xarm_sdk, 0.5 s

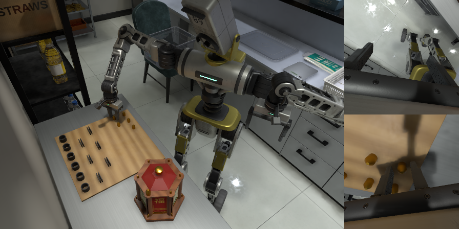R 186 -484 31, 0 0 -100, 4 -100 0, 35. L 220 271 355, 0 0 -100, 0 -100 0, 110. Base. Camera 925 259 1010, -65 -33 -69, -48 88 3
right.set_servo_cartesian([185.7, -484.3, 31.0, -180.0, 0.1, 2.3])
right.set_gripper_position(270)
left.set_servo_cartesian([220.5, 270.8, 354.6, 180.0, 0.0, 0.1])
left.set_gripper_position(850)
base.move(0.0, 0.0, 0.0)

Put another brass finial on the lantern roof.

right.set_servo_cartesian([186.3, -484.6, 29.8, -180.0, -0.1, 2.3])
right.set_gripper_position(0)
left.set_servo_cartesian([220.1, 270.7, 354.1, 180.0, 0.0, 0.1])
base.move(-0.1, 0.0, 0.0)
